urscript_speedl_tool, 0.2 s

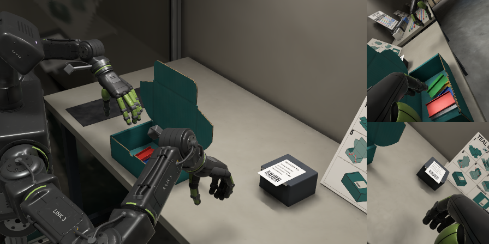R 59 807 1032, -1 100 -1, 76 1 65, 37, tips 15 21 124, 21 73 125, 4 73 125, -13 73 122, -27 75 109. L -192 827 1443, 13 98 -12, -70 17 69, 96, tips 15 12 123, 20 -102 125, 4 -106 125, -12 -107 122, -28 -104 103. Base. Camera 960, 0 50 86, 100 -1 0

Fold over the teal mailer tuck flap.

speedl(in_tool([0.002, 0.001, -0.001, 0.00, 0.00, 0.00]), a=5) # right
rq_move(158) # right
set_thumb([0.000, 0.000, 0.000]) # right
set_index([0.000, 0.000, 0.000]) # right
set_middle([0.000, 0.000, 0.000]) # right
set_ring([0.000, 0.000, 0.000]) # right
set_little([0.000, 0.000, 0.000]) # right
speedl(in_tool([-0.036, -0.029, 0.009, 0.00, 0.01, 0.07]), a=5) # left
rq_move(0) # left
set_thumb([0.000, 0.000, 0.000]) # left
set_index([0.000, 0.000, 0.000]) # left
set_middle([0.000, 0.000, 0.000]) # left
set_ring([0.000, 0.000, 0.000]) # left
set_little([0.000, 0.000, 0.000]) # left
set_base([-0.029, -0.014, 0.07])
